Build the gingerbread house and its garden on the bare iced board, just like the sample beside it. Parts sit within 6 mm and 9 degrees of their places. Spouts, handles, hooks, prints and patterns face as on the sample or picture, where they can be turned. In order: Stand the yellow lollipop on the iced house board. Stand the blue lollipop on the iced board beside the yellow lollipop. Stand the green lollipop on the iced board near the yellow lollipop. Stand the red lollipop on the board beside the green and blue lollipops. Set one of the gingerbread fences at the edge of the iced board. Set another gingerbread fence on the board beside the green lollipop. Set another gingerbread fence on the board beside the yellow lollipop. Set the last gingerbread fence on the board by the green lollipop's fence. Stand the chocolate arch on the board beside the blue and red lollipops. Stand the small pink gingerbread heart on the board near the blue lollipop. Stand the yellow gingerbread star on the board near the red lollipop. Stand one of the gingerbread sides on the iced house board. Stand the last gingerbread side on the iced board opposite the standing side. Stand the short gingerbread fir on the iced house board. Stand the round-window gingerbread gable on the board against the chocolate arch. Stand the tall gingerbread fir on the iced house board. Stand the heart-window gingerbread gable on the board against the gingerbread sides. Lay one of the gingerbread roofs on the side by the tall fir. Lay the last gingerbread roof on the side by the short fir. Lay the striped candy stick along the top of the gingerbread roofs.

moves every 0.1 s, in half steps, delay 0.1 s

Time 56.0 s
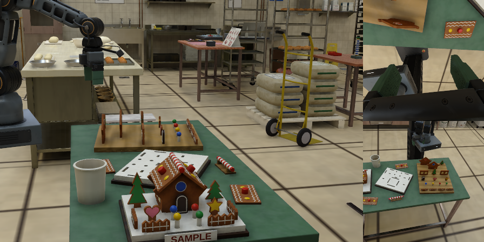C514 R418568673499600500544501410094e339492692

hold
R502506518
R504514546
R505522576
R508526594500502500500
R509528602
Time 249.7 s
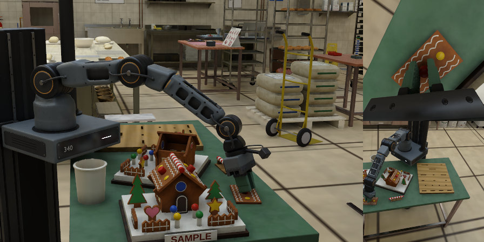C514 R549632574529594481445500417018e463547610

R491448504502494498500
R481426507503488491500
R470426514504482489500
R459432520505476485500
R452438525507470482500
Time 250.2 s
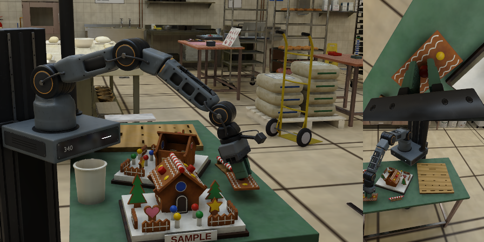C514 R545620576535593485452504412018e459531611

R446448526507468482500
R445458524509468482500
R446468526509466482500
R446470526509466482500
R446474526511466484500
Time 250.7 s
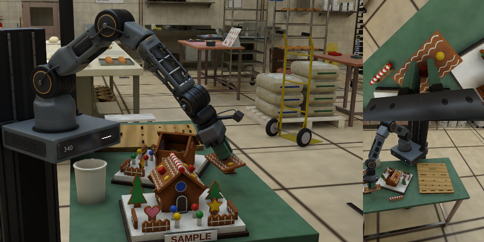C514 R531607583551586503479516403018e446511610

R448476526511466484500
R448478526511464484500
R446478526511464484500
R444478526512464486500
R446480526512466486500
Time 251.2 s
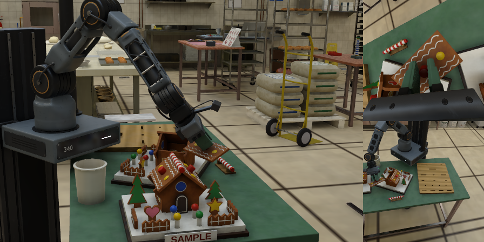C514 R517600589559576528512526404018e437503608

R446482526514466487500
R444480526514464487500
R444482528514464489500
R444486530512464490500
R447494534512464490500
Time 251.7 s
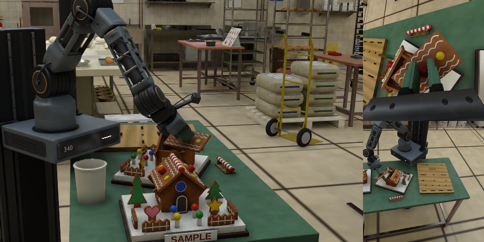C514 R502595596555564554544533416018e431500605

R450502539513464492500
R465518543511472494500
R481528542507482495500
R493522528
R498508511502498500500
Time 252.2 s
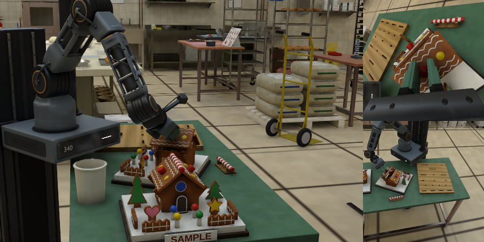C514 R492597607543554572566536434018e432502603

hold
hold
R502502502
R501506506500502500500
R501506506
